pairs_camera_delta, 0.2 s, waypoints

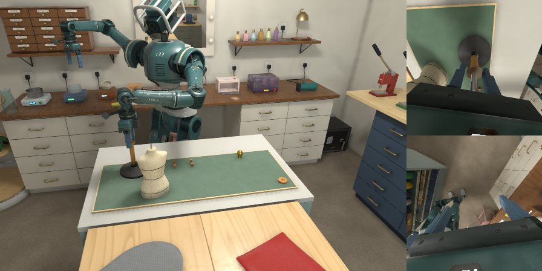R -756 -423 1667, 0 89 45, -77 -29 57, 110. L -311 31 1208, 0 89 45, 8 -45 89, 39. Base. Camera 730, 0 -89 -45

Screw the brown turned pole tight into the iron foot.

R: position x=+0 y=+0 z=+0 | L: position x=+0 y=+0 z=+0 rotation rx=+0.1 ry=-24.9 rz=-12.7 | base forward=+0 left=+0 turn_left=+0.0
